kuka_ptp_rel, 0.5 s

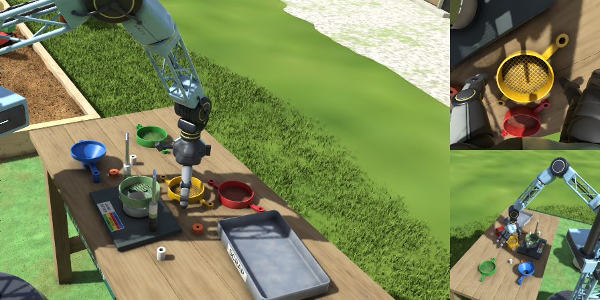R joints -37 61 27 96 -44 35 -34, 440 575 795, 0 0 -100, -55 83 0, 145, tips 0 -86 176, 30 125 156, 0 82 178, -30 124 158. Torso joints 584. Base. Camera 1096 -392 1652, -41 75 -52, 83 54 12

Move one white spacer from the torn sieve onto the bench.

PTP_REL {A1 1.63, A2 -3.39, A3 2.31, A4 1.53, A5 1.17, A6 2.50, A7 -0.76}
GRIP(112.1)
SET_thumb({thumb_x 0.0, thumb_y 10.5, thumb_z 0.6})
SET_middle({middle_x 0.0, middle_y -17.2, middle_z 0.4})
